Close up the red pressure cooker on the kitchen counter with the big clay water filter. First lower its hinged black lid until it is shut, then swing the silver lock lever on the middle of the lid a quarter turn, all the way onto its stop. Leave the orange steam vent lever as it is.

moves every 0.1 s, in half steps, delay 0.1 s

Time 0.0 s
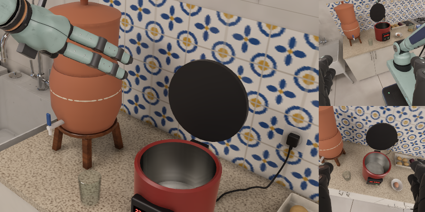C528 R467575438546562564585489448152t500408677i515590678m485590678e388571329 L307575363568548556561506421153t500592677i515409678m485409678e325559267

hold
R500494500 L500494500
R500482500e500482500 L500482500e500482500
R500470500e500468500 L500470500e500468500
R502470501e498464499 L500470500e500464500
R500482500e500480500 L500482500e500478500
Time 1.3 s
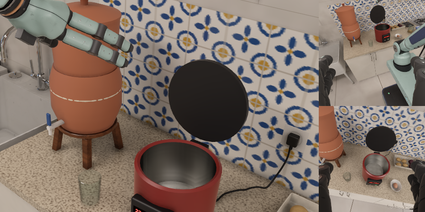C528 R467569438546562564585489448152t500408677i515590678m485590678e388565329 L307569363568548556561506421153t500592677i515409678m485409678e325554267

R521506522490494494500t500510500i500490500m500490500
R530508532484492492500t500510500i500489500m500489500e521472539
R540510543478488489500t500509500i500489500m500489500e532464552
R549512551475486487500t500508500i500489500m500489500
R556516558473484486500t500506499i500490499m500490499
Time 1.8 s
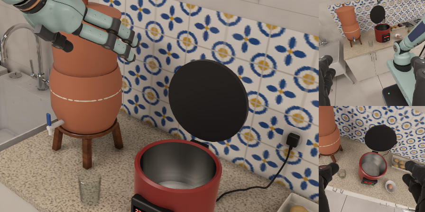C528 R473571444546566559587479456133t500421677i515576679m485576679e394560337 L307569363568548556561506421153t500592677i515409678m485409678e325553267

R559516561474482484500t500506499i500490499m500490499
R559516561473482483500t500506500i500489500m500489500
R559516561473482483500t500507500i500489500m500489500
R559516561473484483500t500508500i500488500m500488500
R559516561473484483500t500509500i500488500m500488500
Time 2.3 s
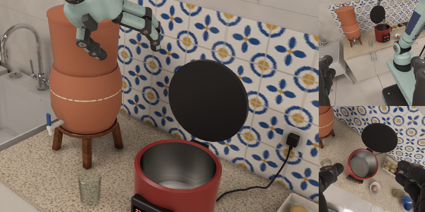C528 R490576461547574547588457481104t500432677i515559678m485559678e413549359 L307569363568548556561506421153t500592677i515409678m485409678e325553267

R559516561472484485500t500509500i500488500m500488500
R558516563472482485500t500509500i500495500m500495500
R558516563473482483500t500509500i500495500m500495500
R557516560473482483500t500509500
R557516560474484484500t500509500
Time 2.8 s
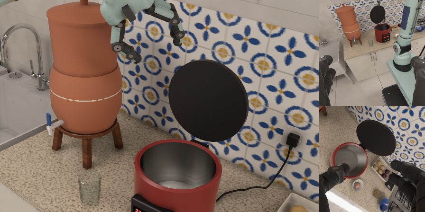C528 R504580476550578536583444505081t500444677i515547678m485547678e425547377 L307569363568548556561506421153t500592677i515409678m485409678e325553267

R557516560474482484500t500504500i500495500m500495500
R555518559473482483500t500501500i500499500m500499500
R556518558473482483500t500502500
R555516557473484483500
R554516558473484483500i500501500m500501500
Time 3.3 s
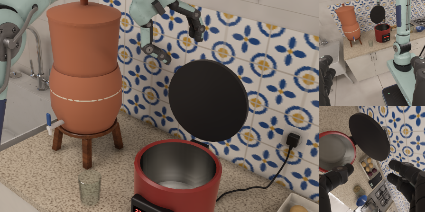C528 R519584491556579524572439533070t500451677i515544678m485544678e438551399 L307569363568548556561506421153t500592677i515409678m485409678e325553267

R552518557473482483500
R550518556473482483500
R549516551473484483500
R546516547474484484500
R539514540478486487500
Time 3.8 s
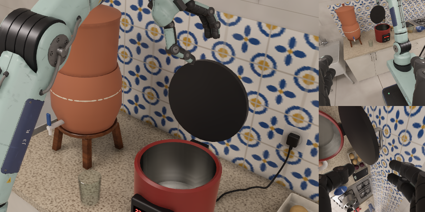C528 R534589507565575513555442561069t500453677i515545678m485545678e453565423 L307569363568548556561506421153t500592677i515409678m485409678e325553267

R530510532483490490500
R520506521489492491500
R513504513492494493500
hold
R501500503
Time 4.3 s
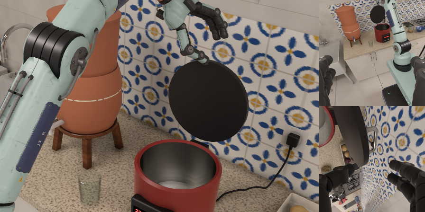C528 R540591513570571509545447572069t500453677i515545678m485545678e456571431 L307569363568548556561506421153t500592677i515409678m485409678e325553267

hold
hold
hold
R500510500t500501500i500499500m500499500
R502522501499500502500t500505500i500497500m500497500
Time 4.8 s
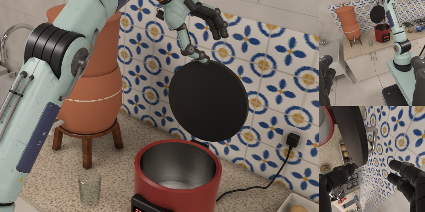C528 R540591513570571509545447572069t500453677i515545678m485545678e456571431 L307569363568548556561506421153t500592677i515409678m485409678e325553267

R502542504496500502500t500501500i500499500m500499500
R503556507495500504500t500505500i500496500m500496500
R501562503495500504500t500499500i500501500m500501500
R500558500495500504500i500501500m500501500e511502497
R499550497495500504500
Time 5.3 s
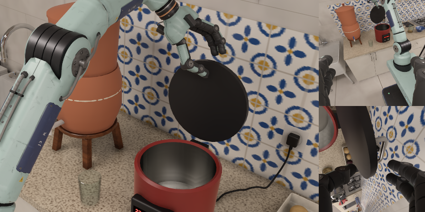C528 R541604514568573506546451574063t500457677i515542678m485542678e456571431 L307569363568548556561506421153t500592677i515409678m485409678e325553267

R499540495496500502500
R488522486495502501500
R478502470493502500500
R469490455488504500500
R465488446483504501500m500498500
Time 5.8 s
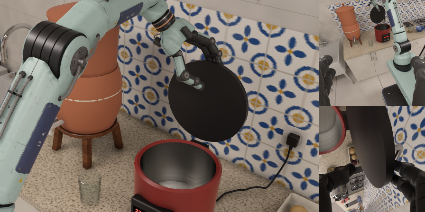C528 R538611510567574502547455576068t500455677i515545678m485545678e456569429 L307569363568548556561506421153t500592677i515409678m485409678e325554267

R465490446481504500500i500497500
R468496452481506500500
R470500456482506499500i500495500
R474500461484504500500
R481492470488502500500i500494499
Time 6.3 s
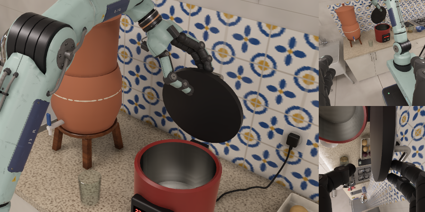C528 R529609496567573487550468580067t500455677i515546678m485544678e451564422 L307569363568548556561506421153t500592677i515409678m485409678e325554267

R489480479i500494499
R491466488i500494499
R494454491500502500500
R496446495501502498500i500499500
R501446498504500498500i500502501
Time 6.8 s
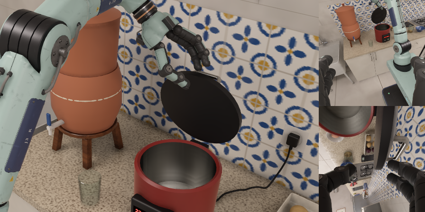C528 R527601493567572485551470580064t500455677i515540678m485544678e449562421 L307569363568548556561506421153t500592677i515409678m485409678e325554267

R511456513505500496500i500503501
R518468528508500495500
R521486534505500496500i500502500
R518498528
R509504512
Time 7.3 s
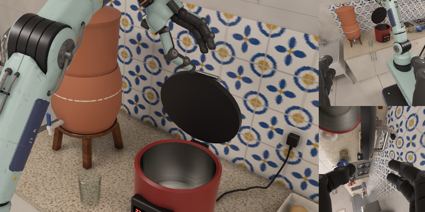C528 R531593498569571488550465579066t500455677i515543678m485544678e451566427 L307569363568548556561506421153t500592677i515409678m485409678e325554267

hold
hold
R500498500
hold
hold
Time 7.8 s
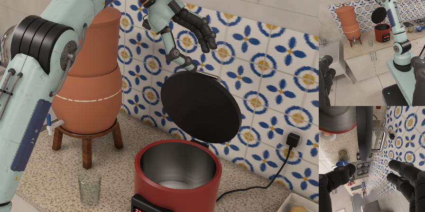C528 R531593499570571488550465579066t500455677i515544678m485544678e451567427 L307569363568548556561506421153t500592677i515409678m485409678e325554267

R503500507t500504500i500496500m500496500
R510502515t500507500i500493500m500493500
R521506531t500510500i500490500m500490500
R529510545t500511500i500488500m500489500
R529518548t500512500i500488500m500488500
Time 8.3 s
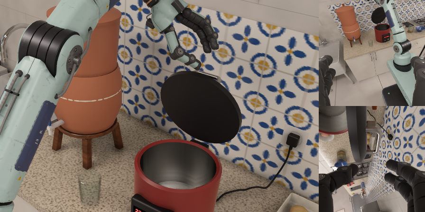C528 R535594505569571488550465579048t500464677i515535678m485535678e454574436 L307569363568548556561506421153t500592677i515409678m485409678e325554267

R526522542t500504499i500497499m500497499
R517526527498500499500t500501500i500499500m500499500
R507530511t500502500i500498500m500498500
R499528497497500501500t500505499i500496499m500496499
R494524487493500503500t500513496i500490497m500490497
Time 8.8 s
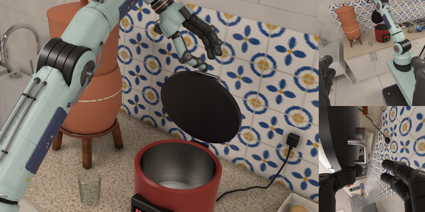C528 R538601511569571487550466579036t500470677i515529678m485529678e457583444 L307569363568548556561506421153t500592677i515409678m485409678e325554267

R491526488489498507500t500501500i500498500m500498500
R494532491484500511500t500502500i500498500m500498500
R495534492484500511500t500495503i500503502m500502502
R496536495485500510500t500496502i500501501
R497526493488500509500t500495502
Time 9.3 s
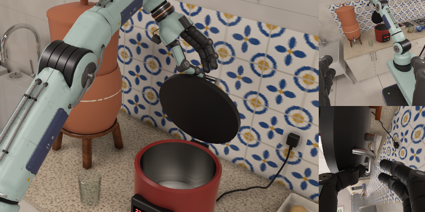C528 R537609508564574478552481583028t500475676i515526678m485525678e458585446 L307569363568548556561506421153t500592677i515409678m485409678e325554267

R498518496491500506500
R498510499
R500506500497500501500t500497500
hold
hold
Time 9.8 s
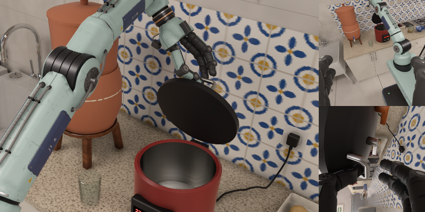C528 R536612507561575474552486584031t500472677i515526678m485525678e458589449 L307569363568548556561506421153t500592677i515409678m485409678e325554267

Rt500499500
R501500498i500497500m500497500
R502502492t500501500i500495500m500495500
R501504487i500495500m500494500e504468470
R500506481501500498500i500495500m500494500
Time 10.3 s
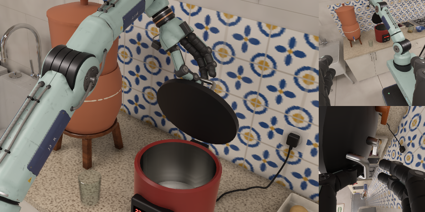C528 R536612506561575474553486584028t500472677i515523678m485522678e458588448 L307569363568548556561506421153t500592677i515409678m485409678e325554267

R496508479i500495500m500494500
R492512474503500499500i500495500m500494500
R487514471503500499500i500495500m500494500
R484514465504500498500i500495500m500494500
R479516461504500498500i500495500m500494500
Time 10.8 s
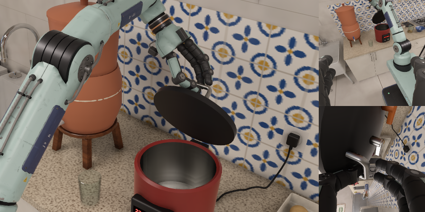C528 R534615500562574474553485584020t500473677i515516678m485514678e457577438 L307569363568548556561506421153t500592677i515409678m485409678e325553267

R471520455505500499500t500499500i500494500m500494500
R467524450505500499500i500494500m500495500
R463530445505500499500i500494500
R464540443504500498500t500505499i500497498m500497498
R464548443504500498500t500512497i500494496m500492496
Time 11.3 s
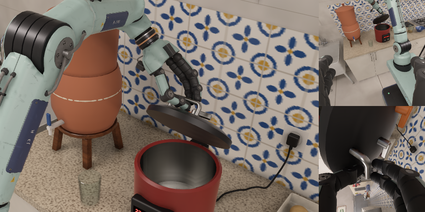C528 R526621487564574478552479583013t500472676i515508678m485507678e451563421 L307569363568548556561506421153t500592677i515409678m485409678e325553267

R467552447505500499500t500519494i500490494m500488494
R467556450505500499500t500518493i500489495m500486494
R470560454505500499500
R474560461504500498500t500516494m500484493
R479556466504502498500m500484493
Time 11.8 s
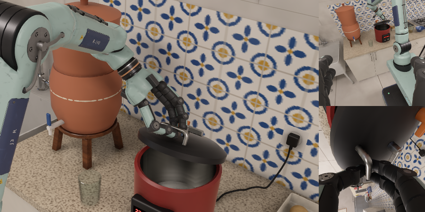C528 R518636474566573482551474582001t500479676i515499674m485506677e444556409 L307569363568548556561506421153t500592677i515409678m485409678e325553267

R480556471504502500500
R484550476504502500500
R488540481503500499500
R489532487
R493524489502500501500
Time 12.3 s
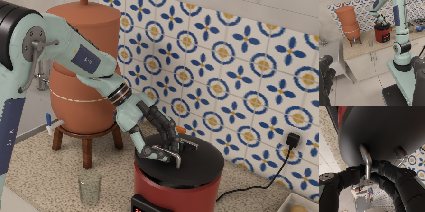C528 R514650468568571485550470581001t500479676i515499674m485505677e443554406 L307569363568548556561506421153t500592677i515409678m485409678e325553267

R494516491
R496508495
R496508495
R496506495
R498504496
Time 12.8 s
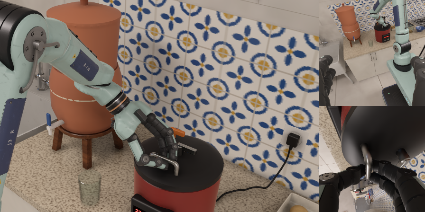C528 R513654467568571485550469581001t500479676i515500674m485505677e443555407 L307569363568548556561506421153t500592677i515409678m485409678e325553267

R498504496500502500500
R498504496
R496508495t500516493i500495498m500486495
R496510495
R496512495
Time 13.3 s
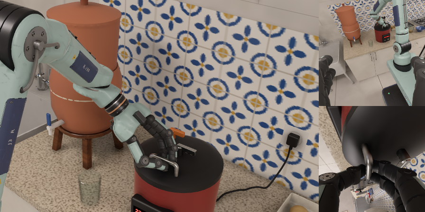C528 R513655467569571485550468581000t500480676i515500674m485507677e443555407 L307569363568548556561506421153t500592677i515409678m485409678e325553267

R496514495
R498514496
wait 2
Rt500510495i500497498m500484493
R498508496t500504498i500499499m500493497
R499506497t500499500i500501500m500499500
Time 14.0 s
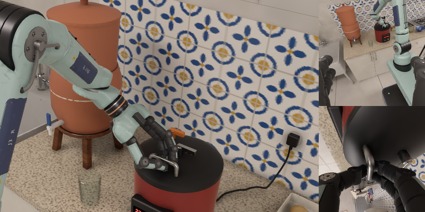C528 R513655466569571485549468581000t500483675i515498673m485510679e443555407 L307569363568548556561506421153t500592677i515409678m485409678e325553267

R498504499m500499500
R498500499501502503500t500498501i500501501m500499500
R500496500t500498500i500502500m500499499
R497488501501500505500t500497500i500503500m500500498
R493478503504498509500t500493500i500509501m500505498
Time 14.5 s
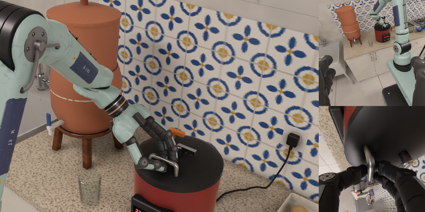C528 R513656466568572485551469580003t500481675i515500674m485513680e443555407 L307569363568548556561506421153t500592677i515409678m485409678e325554267

R493468503508496514500t500489501i500520503m500513498
R495462504511494521500t500486501i500520501m500516499
R502464504512494526500t500490501i500525502m500512500
R510472506512494526500t500495501i500514502e487492478
R518478509512494526500t500500501i500506502e491496488
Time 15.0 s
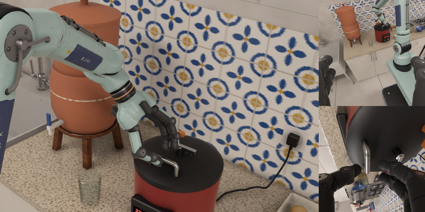C528 R512648467555583494552471580038t500466676i515526677m485527677e440552400 L307569363568548556561506421153t500592677i515409678m485409678e325553267

R521480508512494526500
R522482506514492527500t500503500
R525486506514492527500
R526490507514492527500t500503500
R527492509513494529500
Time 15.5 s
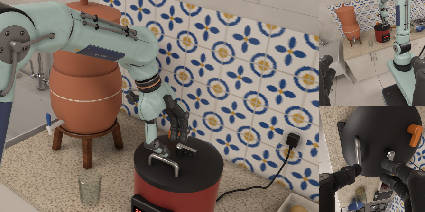C528 R518643470531595508554475581037t500469677i515528678m485528678e442552399 L307569363568548556561506421153t500592677i515409678m485409678e325554267

R528494508511494528500
R529496506512492526500t500501500
R531498507514492527500
R531498507514492527500
R530502509514492527500
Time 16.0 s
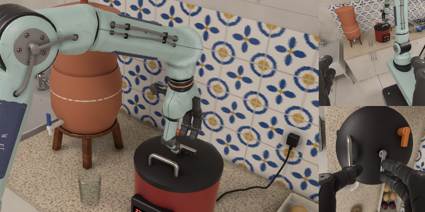C528 R524642472509598519555480581035t500470677i515528678m485528678e448555405 L307569363568548556561506421153t500592677i515409678m485409678e325554267

R528504508512494526500
R528506508512494526500
R528506508514492527500
R525510508514492527500
R523514509514494527500
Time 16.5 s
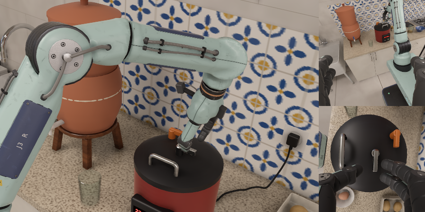C528 R531643475484594530554483583035t500470677i515528678m485528678e460565417 L307569363568548556561506421153t500592677i515409678m485409678e325554267

R516516508512494523500
R512516507511496521500
R503514507508496514500
R500510504505498510500
R499506502
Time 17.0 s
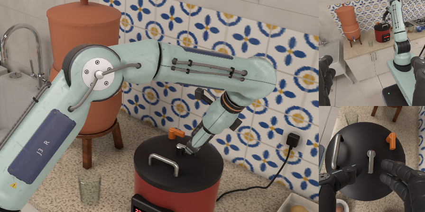C528 R533647477465586537553486584035t500470677i515528678m485528678e474576423 L307569363568548556561506421153t500592677i515409678m485409678e325554267

hold
hold
hold
R495506501t500502500i500498500m500499501
R491514504500498500500t500505500i500494500m500496501
R489520507t500505500
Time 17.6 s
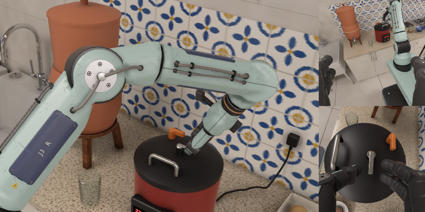C528 R533648477464586537553486584034t500471677i515527678m485528678e474576423 L307569363568548556561506421153t500592677i515409678m485409678e325554267

R491522511t500505500i500494500m500494500
R492520509t500505500i500494500m500494500
R494514506t500505500i500494500m500494500
R496508502500502500500t500505500i500494500m500494500
R497504501500506500500t500505500i500494500m500494500
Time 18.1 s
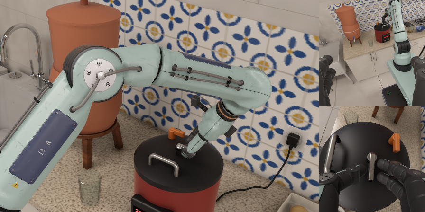C528 R531653479464586537552486584017t500479677i515518678m485520679e473576424 L307569363568548556561506421153t500592677i515409678m485409678e325554267

R497502498500510500500t500505500i500494500m500494500
R496500495500516500500t500505500i500494500m500494500
R494500491500524500500t500499500i500499500m500494500
R491500492500532500500t500504498i500495498m500495498
R489500491500536500500t500511495i500488495m500488494
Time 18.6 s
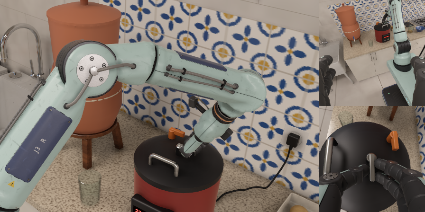C528 R530653479470586542564486575010t500483677i515515680m485517680e468571422 L307569363568548556561506421153t500592677i515409678m485409678e325554267

R488500488499538502500t500519491i500483492m500481491
R487500487497540501500t500518491i500481491m500477490
R485500486497540501500t500516492i500482492m500475489
R483500485500540500500
R482500487499540502500t500515493
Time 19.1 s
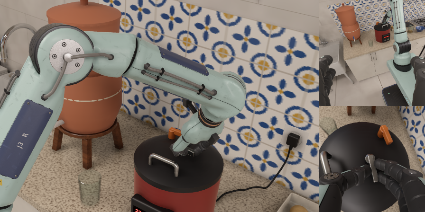C528 R528654478484586549584486552006t500488675i515513678m485520680e460564416 L307569363568548556561506421153t500592677i515409678m485409678e325554267

R481498489499540502500
R482498491499540502500
R481500493499540502500
R479500492499540502500
R480498495497540501500
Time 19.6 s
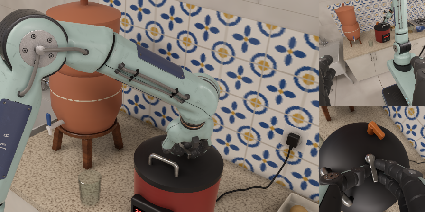C528 R526654477502585552597486520006t500488675i515513678m485519680e451557407 L307569363568548556561506421153t500592677i515409678m485409678e325554267

R479498496499540502500
R478500498499540502500
R478500498499540502500
R478498501499540502500
R480498502499538502500e471492494
